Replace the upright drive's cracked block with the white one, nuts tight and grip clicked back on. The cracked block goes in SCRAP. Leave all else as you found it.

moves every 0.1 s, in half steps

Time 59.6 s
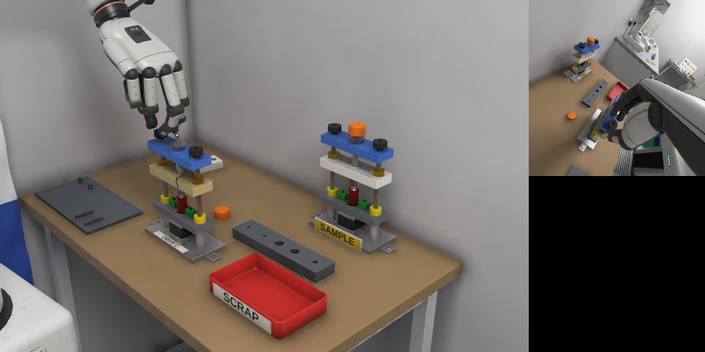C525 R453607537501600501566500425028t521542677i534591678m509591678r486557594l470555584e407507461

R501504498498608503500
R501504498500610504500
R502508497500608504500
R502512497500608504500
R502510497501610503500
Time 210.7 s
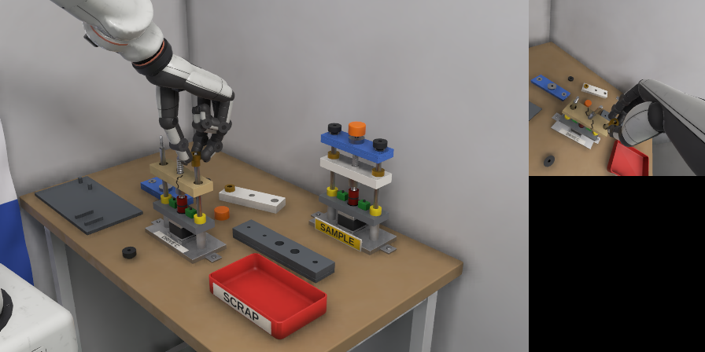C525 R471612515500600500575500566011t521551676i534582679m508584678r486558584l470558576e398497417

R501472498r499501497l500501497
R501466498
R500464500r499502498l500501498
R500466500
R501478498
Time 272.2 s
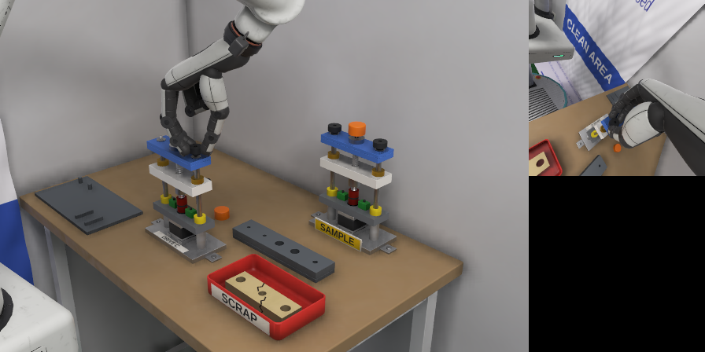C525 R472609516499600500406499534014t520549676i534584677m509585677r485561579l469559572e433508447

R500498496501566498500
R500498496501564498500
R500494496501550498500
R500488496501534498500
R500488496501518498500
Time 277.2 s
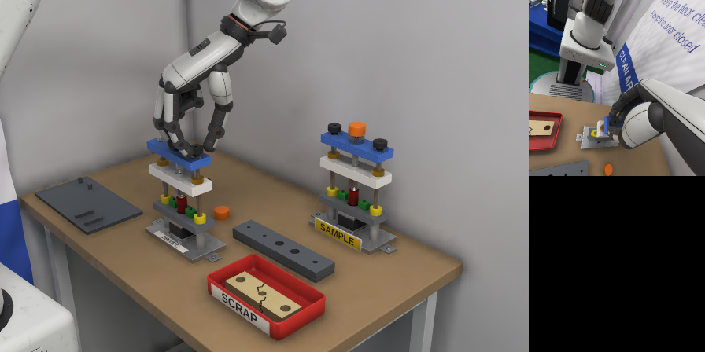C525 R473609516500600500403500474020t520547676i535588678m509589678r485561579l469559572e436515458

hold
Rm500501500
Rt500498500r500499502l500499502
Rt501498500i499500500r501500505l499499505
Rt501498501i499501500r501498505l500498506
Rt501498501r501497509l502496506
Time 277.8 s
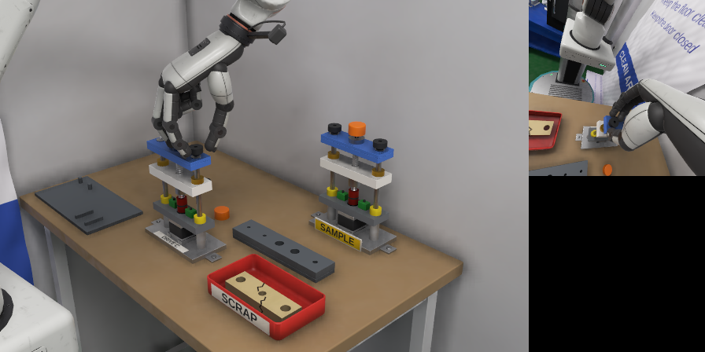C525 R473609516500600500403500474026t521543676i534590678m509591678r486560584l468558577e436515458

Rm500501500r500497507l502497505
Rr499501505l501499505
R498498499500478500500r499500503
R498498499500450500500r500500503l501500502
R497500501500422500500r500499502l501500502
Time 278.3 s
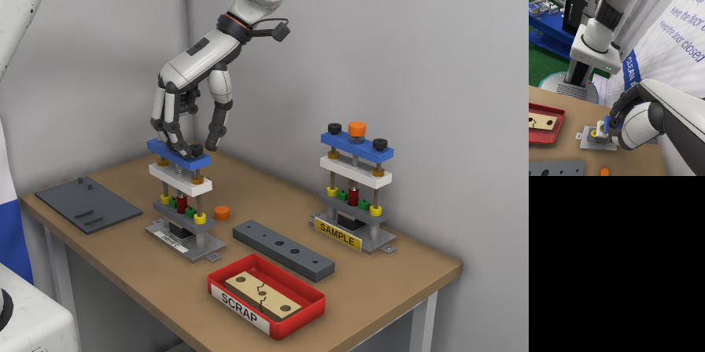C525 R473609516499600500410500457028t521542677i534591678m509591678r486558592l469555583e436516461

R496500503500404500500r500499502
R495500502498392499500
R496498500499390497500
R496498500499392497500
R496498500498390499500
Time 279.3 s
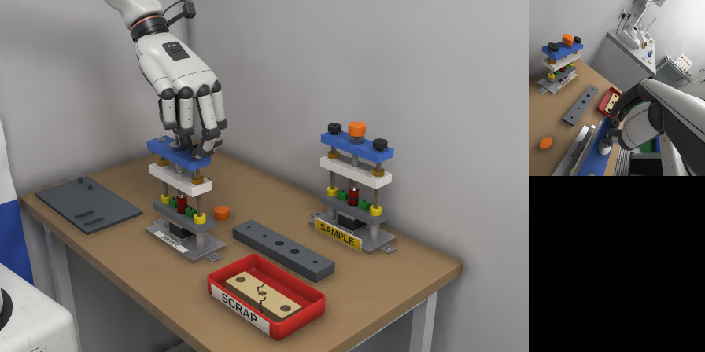C525 R471609517499600500575501434028t521542677i534591678m509591678r486557594l470555585e410502447

R496498495501394498500
R496496495501398498500
R498496495503398499500
R498498495503408499500
R498498495503422499500
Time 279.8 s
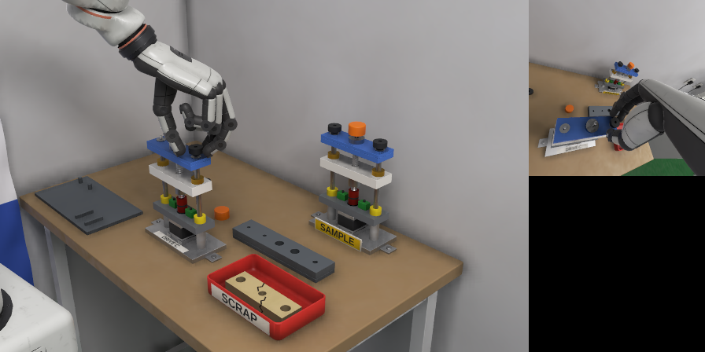C525 R471610516500600499597501522028t521542677i534591678m509591678r486557594l470555585e401497423

R500496496503434499500
R502496497504446500500
R501496498504456500500
R501498498503462499500
R502498497502466501500
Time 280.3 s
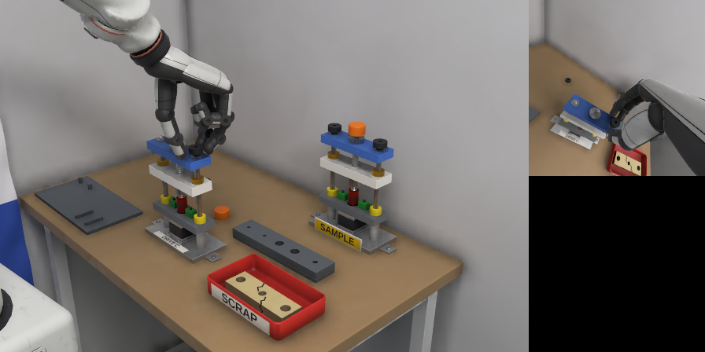C525 R471610516500600499575500566028t521542677i534591678m509591678r486557594l470555585e397497416

R504498497502470501500
R503496499503472499500
R501498498502472501500
R502498497502470501500
R504500497500470500500
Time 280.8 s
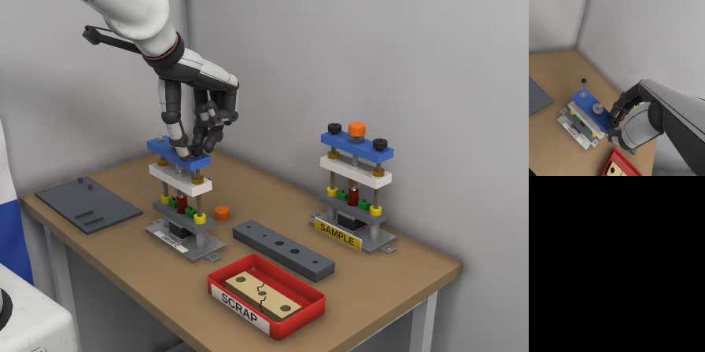C525 R471609516500600500554500584028t521542677i534591678m509591678r486557594l470555585e398497417

R501500498500468500500
R501498498502462501500
R501496498502458501500
R501496498501452503500
R503494499499442502500
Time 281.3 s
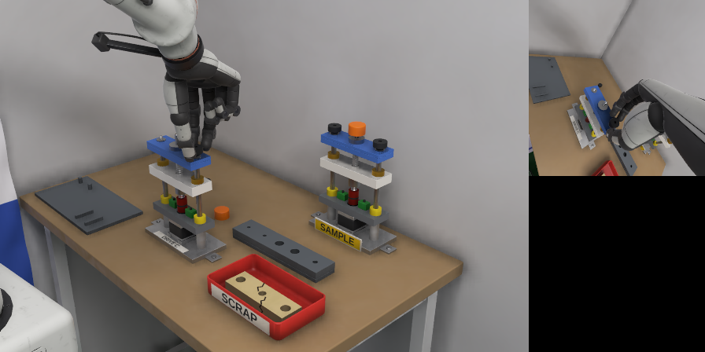C525 R471609515500600500520500598028t521542677i534591678m509591678r486557594l470555585e402497421

R503492499500430500500
R503494499501422503500
R504498497501412503500
R504500497499402502500
R503502499496396503500
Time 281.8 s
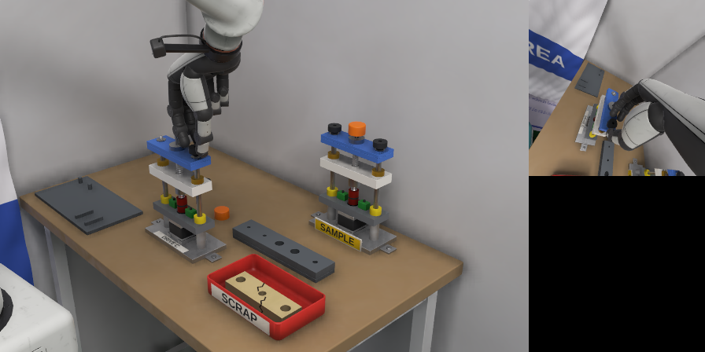C525 R472607516502600501446500584028t521542677i534591678m509591678r486557594l470555585e419500434

R503502499496390503500
R503506499496402503500t500505500i500497500m500496500
R501510498496436503500i500496500
R499512497496466503500t500505500i500496500m500495500
Rt500504500i500499500m500495500
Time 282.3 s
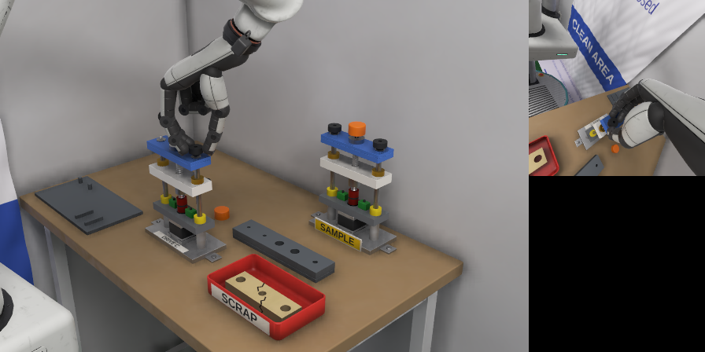C525 R473609516500600501404500528020t521546677i534588678m509588678r486557594l470555585e433508448

R499502497t500503499i500499500m500499500r500500499
Rt501512496i499495498m500496497r500501497l500501497
Rt502517494i498492497m500494496r500500496l501500496
Rm500494497r500500496l501501496
R499498497498502499500i499492498m500494498r500500496l501501496
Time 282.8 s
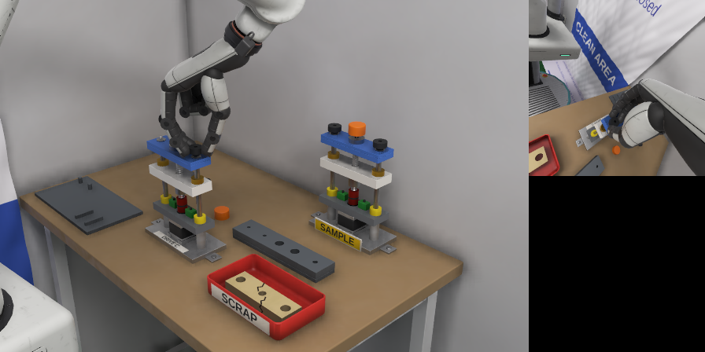C525 R473610516500600500404500527015t522549676i533587677m509585676r486557590l470556581e434509449

R499498497500526500500r500500496l501501496
R497498496500556500500r500501496
R496496495500582500500t502518494i498491497m500493497r500501496l500501497
R496498495501600498500t503520494i498490497m500492497r500501496l500501497
R496496495502606497500t503522493i498490497m500491497r500501496l500501497
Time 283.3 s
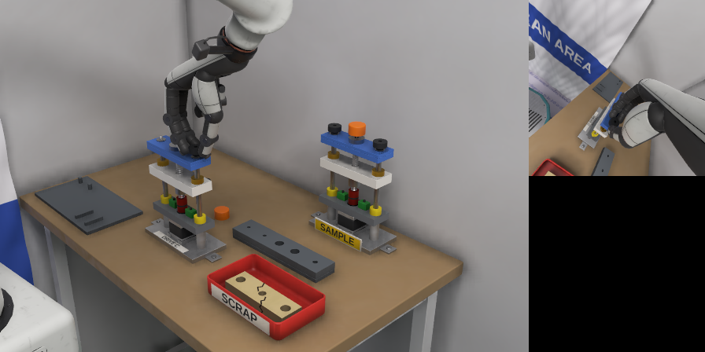C525 R472610516499600499433501574014t520550676i534586677m509585676r486558584l470558576e425502438

R496496495502602497500r499501496l500501497
R495496497504594497500t504522493
R495496497504584497500m499491496r499502498l500501498
R496496500502572497500
R496496500502560497500
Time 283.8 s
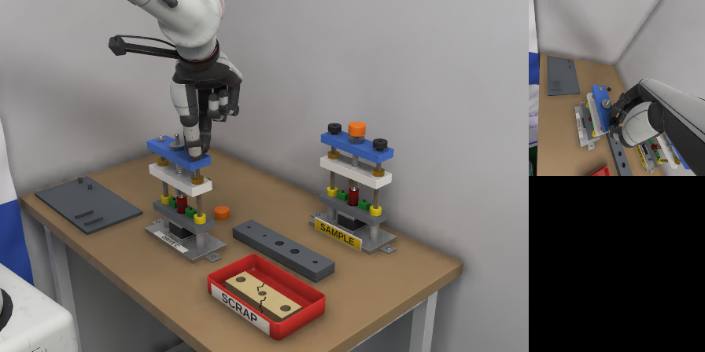C525 R472610515499600499509501600014t520550676i534586677m508585677r486560580l469559572e405497424

R496496500502554497500t505522492r500502499
R497498501499546497500
R497498501499540497500
R497496501501534498500
R497496501501532498500
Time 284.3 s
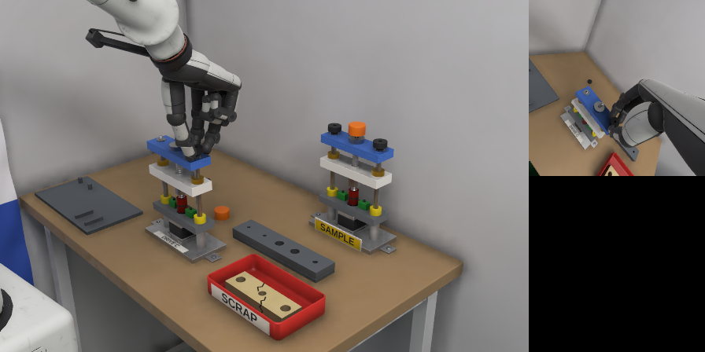C525 R471610515499600500549500587013t520550676i534586677m508585677r486561579l469559572e398497418

R497496501499530497500
R497496501499528497500
R499496502500528500500i497489496
R499496502500528500500
R496496503498532499500
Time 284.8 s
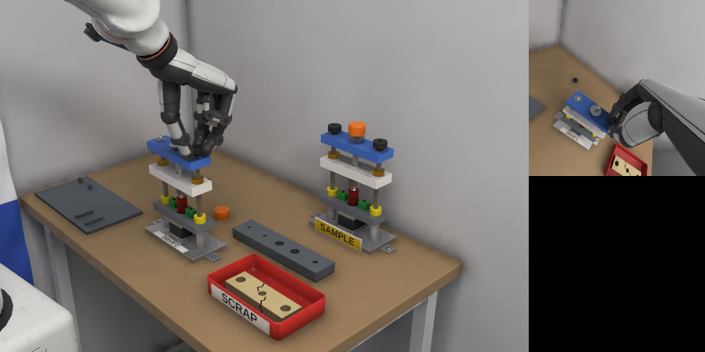C525 R471610515499600500571500570014t520550676i533586677m508585677r486561579l469559572e397497416

R497496501498536499500
R499496502498540499500t506520493
R499496502499546497500
R498496503499560497500
R498496503500576500500
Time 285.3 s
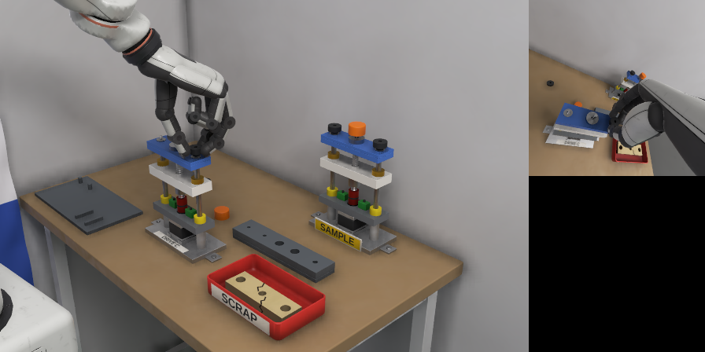C525 R471610516500600500594500535014t522551676i533587678m508585677r486561579l469559572e399497419

R500496504498588499500
R500496504498594499500
R502496505498598499500
R503496504498604499500
R503496504497608501500
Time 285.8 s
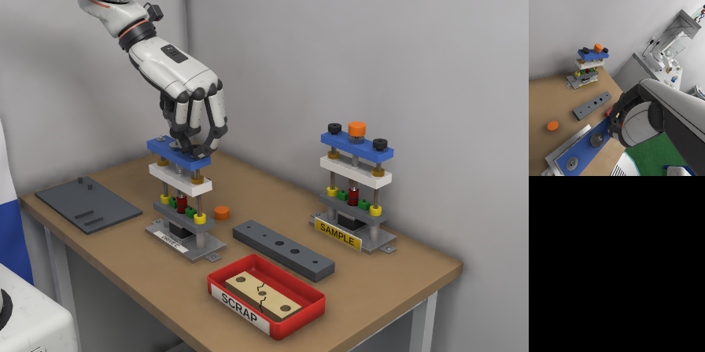C525 R471610516500600501586500449014t522550676i533587678m508585677r486561579l469559572e408500441

R503496502497610501500
R503496502497610501500t502520493
R504496500499610502500
R505496498499608502500
R504496497500608500500
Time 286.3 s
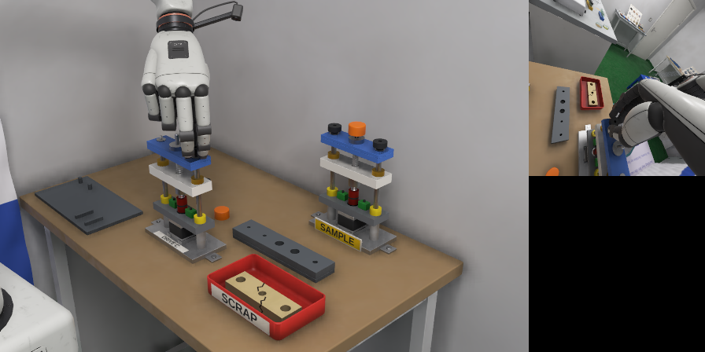C525 R472610517501600500501500400014t522551676i533587678m508585677r486561579l469559572e422512463

R504496497502612501500
R503496495502610501500
R503496495501608503500
R503494495502608501500
R501494494503596502500t502513496i499492498m500495498
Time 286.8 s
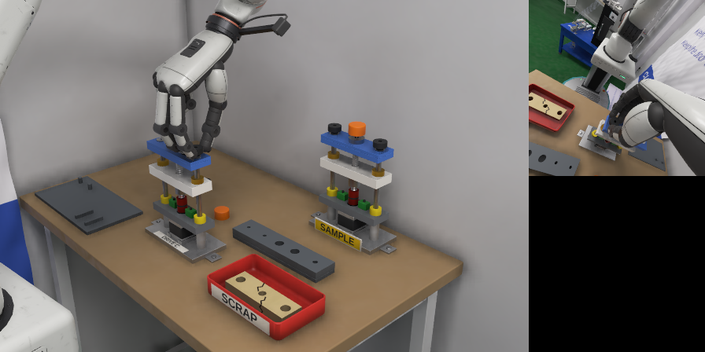C525 R473610517501600498415500447014t522551676i533587678m508585677r486561579l469559572e435517463

R500494496503560502500t500503499i500498499m500499499
R499494497503530502500t500499500i500501500m500501500
Rt501499500i500502500m500501500
Rt501499500i499502500m500502500
Rt500498500i499502500m500502500
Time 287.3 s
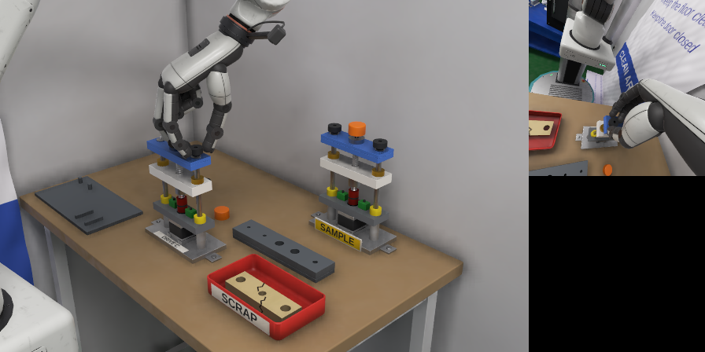C525 R473609517500600500403500474019t522548676i533589678m508587677r486561579l469559572e436515459

Rt500498500i500503500m500503500
R499498497500492500500t500498500m500501500
R499498497500464500500t500498500r500500501l500500501
R498500499500436500500t500497500i500499500m500501500r500499502l500499502
R496500503500412500500t500497500r500497509l501497508
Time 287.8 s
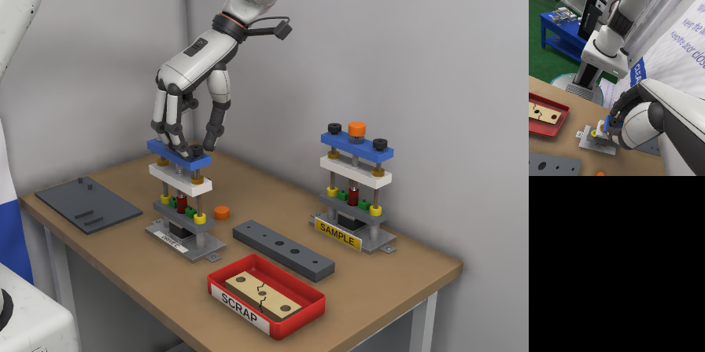C525 R473609517500600501417500444025t521544676i533591678m508589677r486560581l469559574e435516462

R496500503498398499500l501497507
R495498502498390499500r500499505
R496498500498390499500m501501500r500500503l500500502
R497498498499392497500r500500503l501500502
R497498498499392497500t500499500l501500502
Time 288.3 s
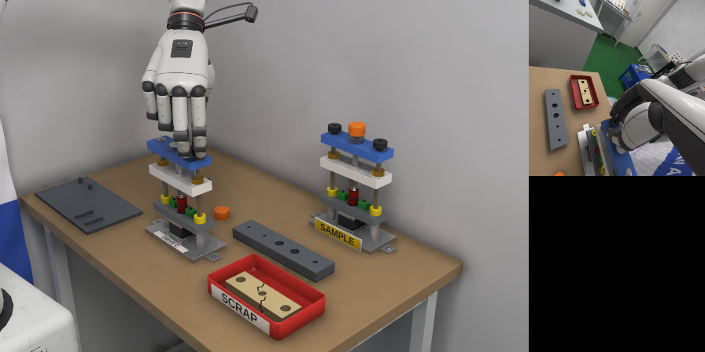C525 R472610517499600501503501400027t521543676i533591678m509591677r486558590l469556581e423512464

R497496498499390497500r500500503l501500502
R497496498498390499500l500500502
R497498496499390497500m500500501r500499502l500500502
R497498496501390498500r500499502
R496496495501394498500l501499501
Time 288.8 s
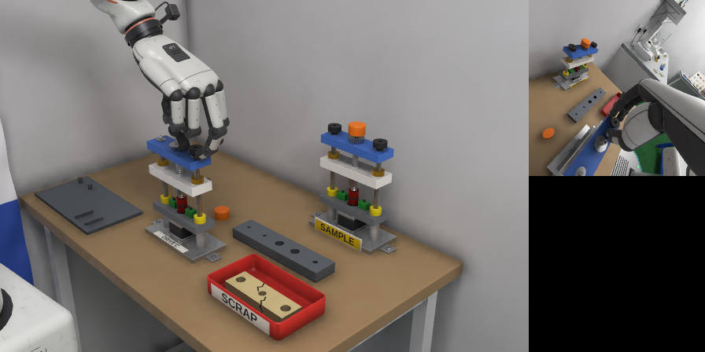C525 R471610517499600500581500442028t521542676i533591678m509591678r486557593l469556584e409501445

R496496495501394498500
R498498495503398499500
R498498495503402499500
R498496495503416499500
R498496495504430500500
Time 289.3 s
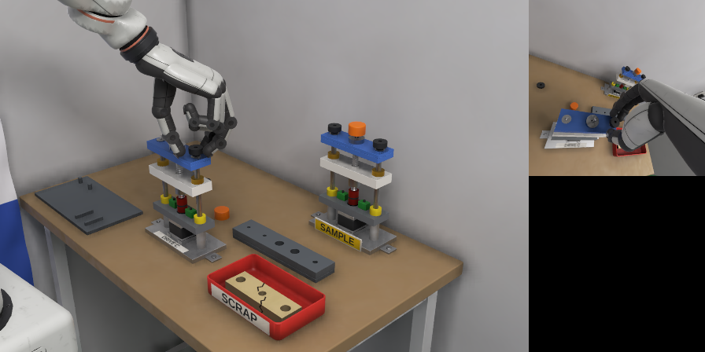C525 R471610516500600498594501535028t521542676i533590678m509591678r486557594l470555584e400497421

R499496497504440500500
R501496498503450499500
R501496498503460499500
R502498497502466501500
R504498497502468501500
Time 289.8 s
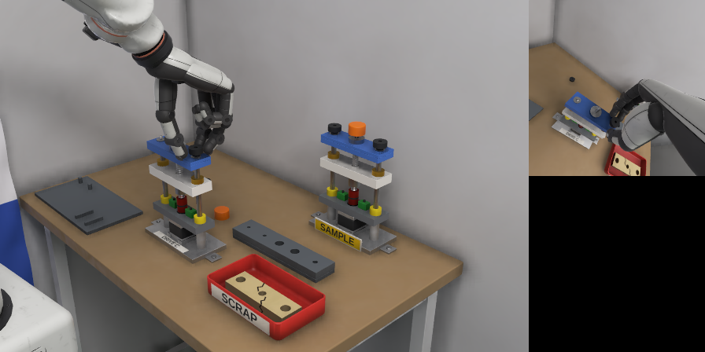C525 R471610516500600499571501571028t521542676i533590678m509591678r486557594l470555584e397497416

R504498497502470501500i500501500
R503498499502472501500
R501498498502474501500
R502500497502472501500
R502500497502468501500
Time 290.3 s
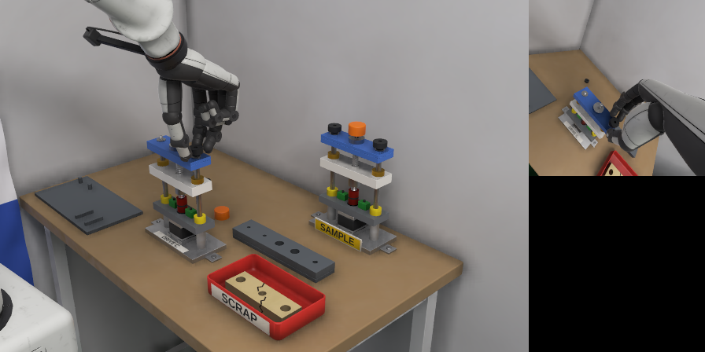C525 R471610515500600499549500587028t521542676i533591678m509591678r486557594l470555584e398497417

R501500498502466501500
R501498498502462501500
R501496498500454500500
R503494499500446500500
R503492499502440501500
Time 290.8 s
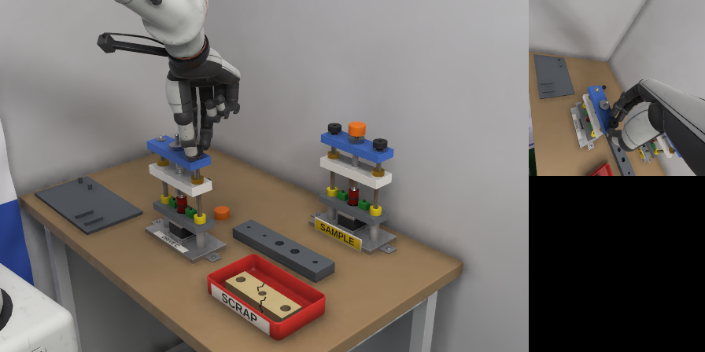C525 R472609516501600500509500600028t521542676i533591678m509591678r486557594l470555584e403497422

R503494499501430503500
R503496499499418502500
R503498499499408502500
R504500497498398503500
R504502497496392503500
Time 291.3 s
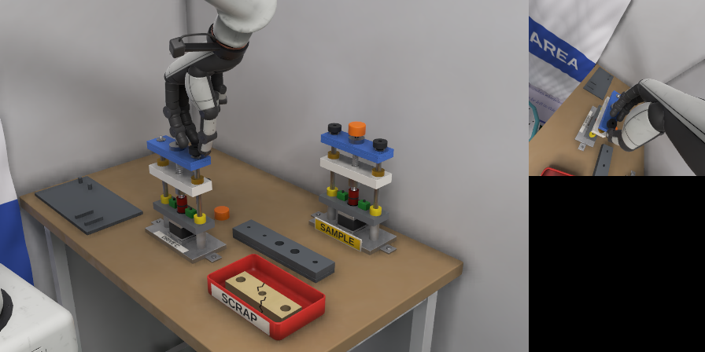C525 R472607516501600501431500572028t521542676i533591678m509591678r486557594l470555584e421501435

R503504499496394503500m500498499
R500506500496418503500t500504500i500496500m500494499
R500512500496448503500m500495500
R500512496495476502500i500496500m500496500
Rt500503500i500501500m500497500
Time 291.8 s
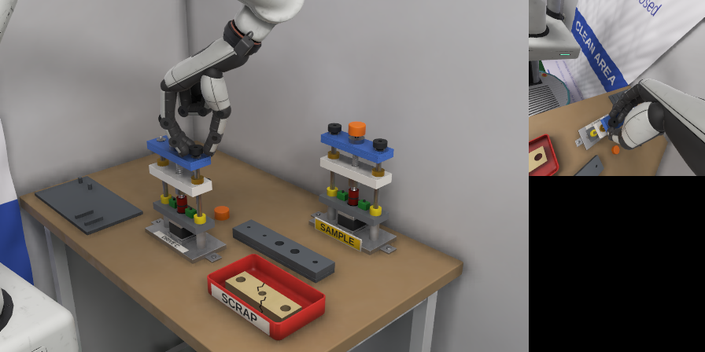C525 R473610516500600501404500527020t521545676i534588678m509586678r486557594l470555584e433509448

Rt500503500i500501500m499500500
hold
R499500497500500500500i500498499m500498499
R499496497t500500499i500499500m501498500
R499492497t500499500i500501500m501500500
R499494497t500498500m500501500
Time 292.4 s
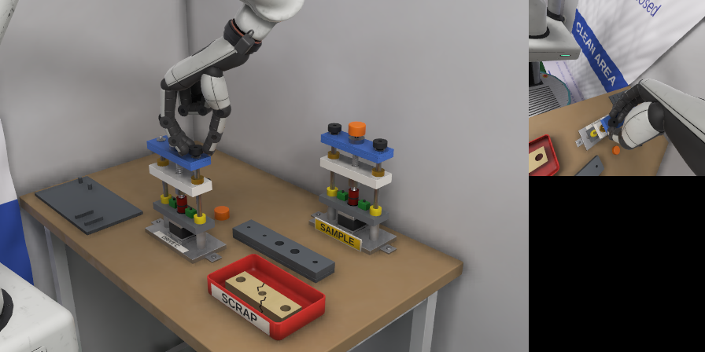C525 R473609516500600500404500527021t521546676i534589678m509587679r486557594l470555584e434509449

R499498497t500498500i500503500m500502499
Rt500500501i500500501m500499499
R499500497t500504500i500496500
Rm500499500
Rt500502500
Rt501509498i499496499m500496499r500500498l500501498
Rt502515495i499493498m499492497r500500496l501500496
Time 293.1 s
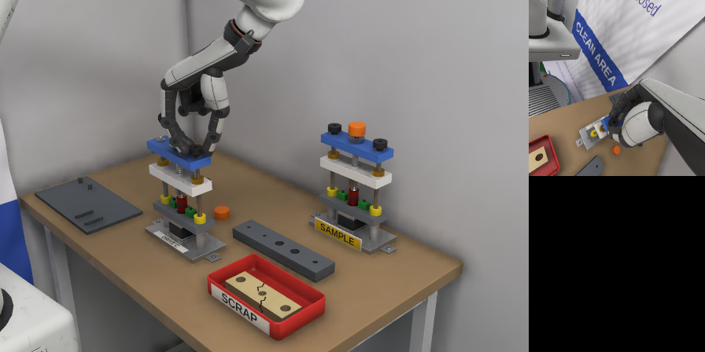C525 R473609516500600500404500527018t521548677i534587678m509587678r486557593l470556583e434509449

Rt502517494i499492497r500500496l501501496
Rt502517495i499491498m499491497r500500496l501501496
Rr500500496l501501496
Rt502518494i498491497r500500496
Rt502521493i498489496m500492496r500501496l500501497
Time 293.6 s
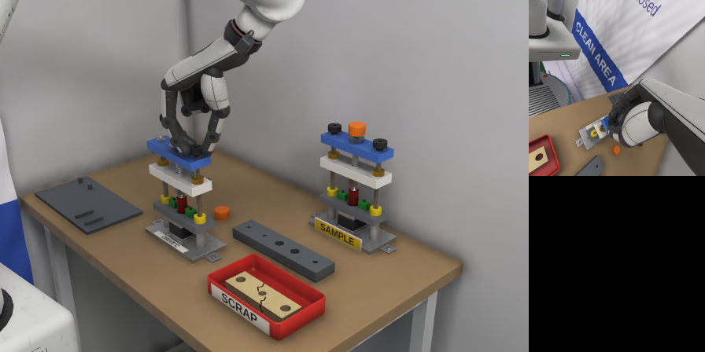C525 R473609516500600500404500527015t521549676i534586678m508584677r486557587l471557578e434509449

Rt502523492m500491496r500501496l500501497
R497498496500522500500t502520494i498490497m500492497r499501496l500501497
R497498496500554500500t502517495i498492498m500494498r499501496l500501497
R497496496500582500500t503519494i498491497m500493497
R497496496501598498500t504522493i498490497m500491496r500502498l500501498
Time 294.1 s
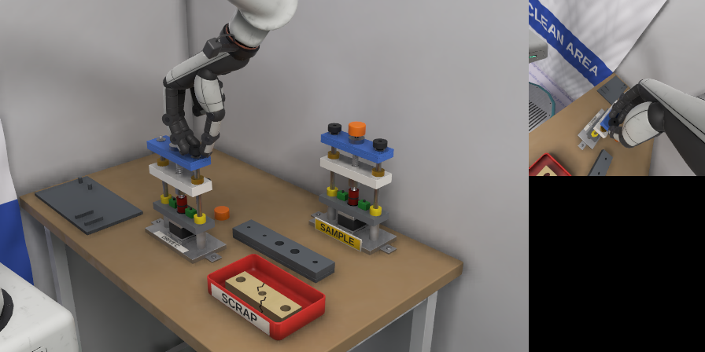C525 R473609516499600499425500566014t519549676i534585678m508584677r486558581l469559573e429505442

R496498495501604498500t505523492i498489496l500501499
R495496497504604497500r500502499
R495496497504594497500r499502499
R495496497502584497500
R496496500502574497500
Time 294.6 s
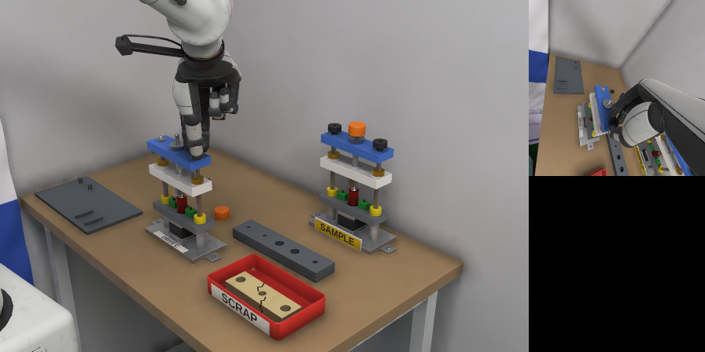C525 R472609515499600499502501600013t519550676i534585678m508584677r485561580l469560572e409497426

R496496500502562497500
R496496500502554497500
R496496500499546497500
R497496501499542497500
R497496501501536498500
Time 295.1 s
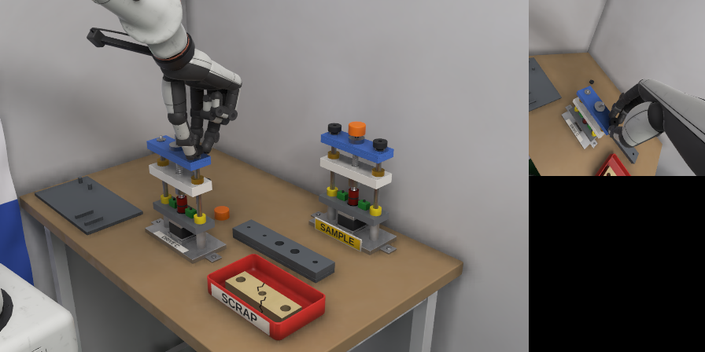C525 R472609515499600500546501589013t520550676i534585678m508584677r485561580l469560572e399497419

R497496501501532498500
R497496501501530498500
R497496501501528498500
R497496501500528500500t506523492i497489496m500490495
R497496501498530499500
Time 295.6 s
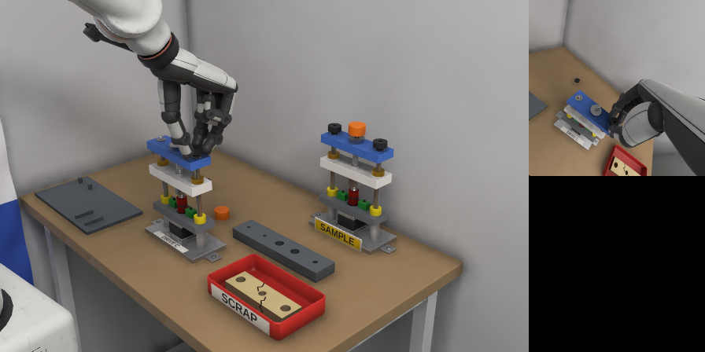C525 R471609515499600500569500573013t520550676i534586678m508585677r485561580l469560572e397497416

R496496503498532499500
R496496503500534500500
R499496502500540500500
R498496503498548499500
R498496503499560497500
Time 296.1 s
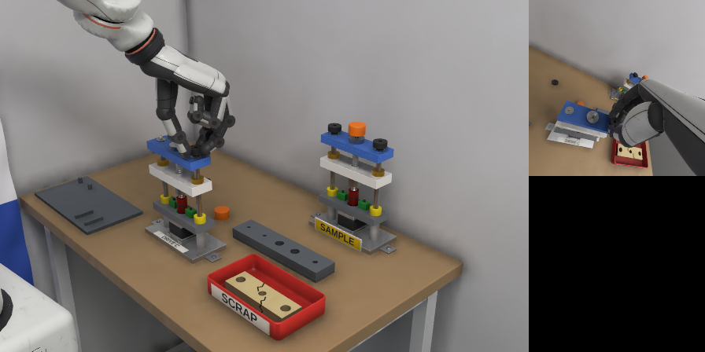C525 R471609516499600500591501541013t521551676i534586678m508585677r485561580l469560572e398497417

R498496503499574497500
R500496504498584499500
R500496504498594499500
R502494505498600499500
R503494504498604499500
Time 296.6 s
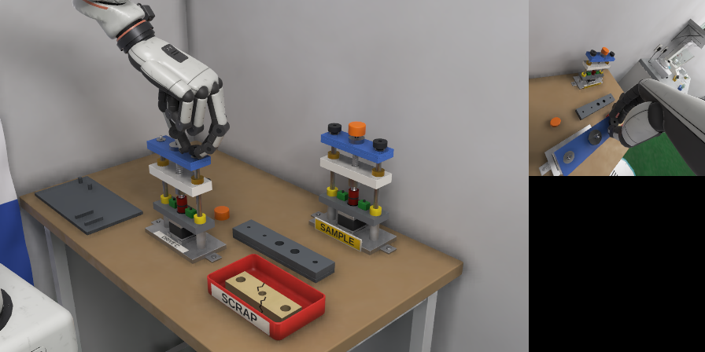C525 R471609516500600501595500468014t521551676i534586678m508585677r485561580l469560572e406498435

R503496504497608501500
R503496502497610501500
R503494502499610502500
R504494500499608502500
R505494498499608502500
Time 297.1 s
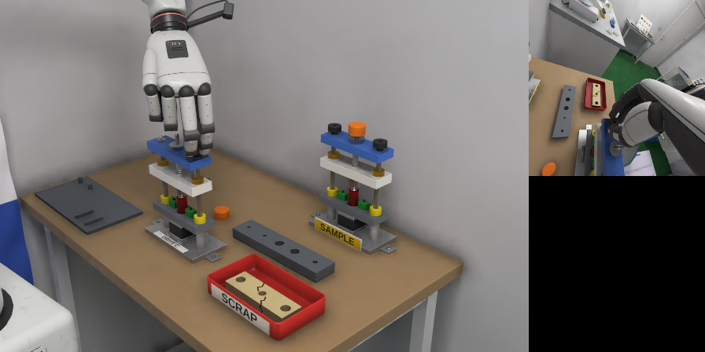C525 R471609517500600500513500401013t521551676i534586678m508585677r485561580l469560572e418509460

R504494497500610500500
R504494497500610500500
R505494496502610501500
R503494495502608501500
R501494494503606502500t504521493i497487496
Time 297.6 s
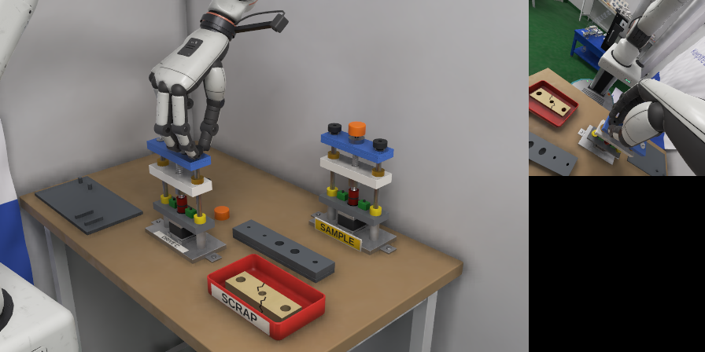C525 R472609517501600499422500437013t522551676i534586678m508585677r485561580l469560572e433517465

R501494494503596502500t502515495i498491497m500493497
R500492496503564502500t501505498i499497499m500498499
R499494497503532502500t500499500i500501500m500501500
Ri500502500m500501500
R499494497502502501500t501499500i500502500m500502500
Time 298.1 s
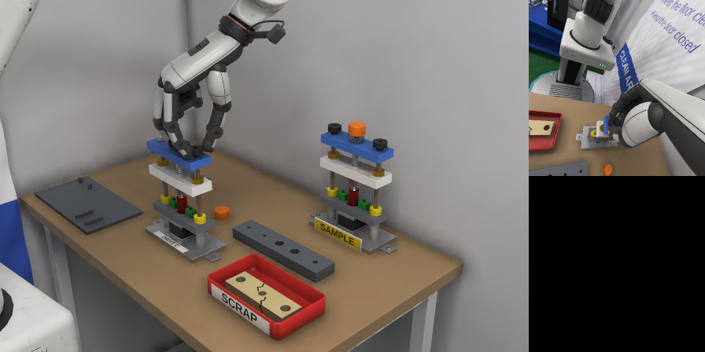C525 R472609517500600500403500474018t521548676i534588678m508586677r485561580l469560572e436515458

Rt501499500i500502500m500503500
Rt500497500i500503500m500504500
R499498497500496500500
R498498499500474500500t500496500i500501500m500501500r500499502l500499502
R497500501500444500500r501496505l500498505
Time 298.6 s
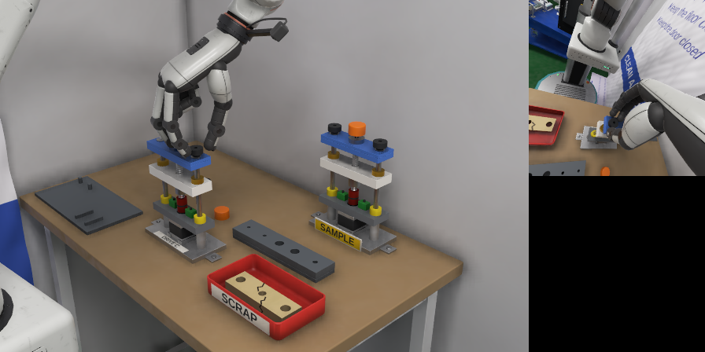C525 R473609516500600500408500461025t521544676i534591678m508590677r485560581l468559573e436515459

R497500501500418500500t500498500m500500501r501497509l501496506
R497500501500400500500t500499500r501499505l501498507
R497500501498394499500t500499500m501501500r500500503l501500505
R496500503498390499500r499500503l500501504
R496498500498390499500l501500502
